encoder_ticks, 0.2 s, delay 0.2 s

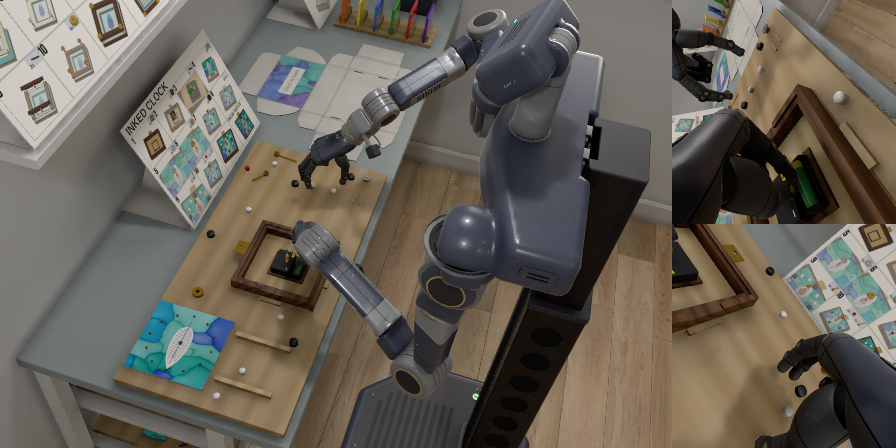R joints 74 84 -117 113 51 -35 33, 432 -234 93, 0 0 -100, 91 42 0, 67, tips 15 6 125, 24 88 126, 6 88 126, -10 41 66, -21 39 59. L joints -10 6 -12 106 29 -78 -73, 410 -10 64, 39 -1 -92, 2 100 -1, 0, tips 14 -39 124, 17 -50 125, 7 -44 68, -10 -41 61, -21 -41 55. Torso joints 609. Base. Camera 95 982 1330, 16 -65 -74, -95 -30 6
2893,3002,718,3339,2633,1654,2426,67,15,6,125,24,88,126,6,88,126,-10,41,66,-21,39,59,1933,2121,1909,3252,2374,1157,1213,0,14,-39,124,17,-50,125,7,-44,68,-10,-41,61,-21,-41,55,609,0,0,2048

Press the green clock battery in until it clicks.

2889,3002,718,3335,2636,1655,2425,67,15,6,125,24,88,126,6,88,126,-10,41,66,-21,39,59,1935,2109,1910,3229,2376,1183,1193,0,15,-46,122,18,-44,123,7,-43,67,-11,-41,61,-21,-40,54,609,0,0,2048
